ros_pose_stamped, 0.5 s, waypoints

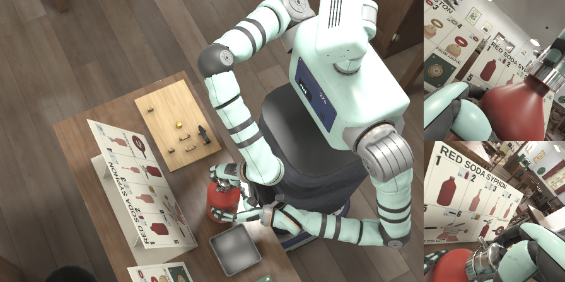R 382 68 254, 1 0 -100, 64 -76 1, 41, tips 13 12 104, 18 65 105, 3 65 105. L 378 80 147, 26 -96 -9, -97 -26 0, 81, tips 13 13 102, 18 -92 103, 4 -91 105. Base. Camera 661 491 1677, -19 -35 -91, -90 44 2
right_pose: {position: {x: 0.3820, y: 0.0677, z: 0.2545}, orientation: {x: 0.939, y: 0.343, z: 0.003, w: 0.003}}
right_gripper: {position: 0.0408}
right_thumb: {thumb_x: 0.0127, thumb_y: 0.0116, thumb_z: 0.1043}
right_index: {index_x: 0.0180, index_y: 0.0652, index_z: 0.1053}
right_middle: {middle_x: 0.0034, middle_y: 0.0648, middle_z: 0.1050}
left_pose: {position: {x: 0.3781, y: 0.0802, z: 0.1467}, orientation: {x: 0.586, y: -0.448, z: 0.536, w: 0.410}}
left_gripper: {position: 0.0806}
left_thumb: {thumb_x: 0.0132, thumb_y: 0.0133, thumb_z: 0.1018}
left_index: {index_x: 0.0180, index_y: -0.0919, index_z: 0.1029}
left_middle: {middle_x: 0.0035, middle_y: -0.0910, middle_z: 0.1050}
base: {forward: 0.0000, left: 0.0000, turn_left: 0.000}

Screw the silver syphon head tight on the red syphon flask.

right_pose: {position: {x: 0.3831, y: 0.0662, z: 0.2537}, orientation: {x: 0.999, y: 0.034, z: 0.005, w: 0.005}}
right_gripper: {position: 0.0237}
right_thumb: {thumb_x: 0.0129, thumb_y: 0.0195, thumb_z: 0.1035}
right_index: {index_x: 0.0180, index_y: 0.0602, index_z: 0.1053}
right_middle: {middle_x: 0.0034, middle_y: 0.0618, middle_z: 0.1050}
left_pose: {position: {x: 0.3786, y: 0.0795, z: 0.1466}, orientation: {x: 0.587, y: -0.448, z: 0.536, w: 0.410}}
left_gripper: {position: 0.0776}
left_thumb: {thumb_x: 0.0130, thumb_y: 0.0094, thumb_z: 0.1027}
left_index: {index_x: 0.0180, index_y: -0.0878, index_z: 0.1043}
left_middle: {middle_x: 0.0035, middle_y: -0.0874, middle_z: 0.1057}
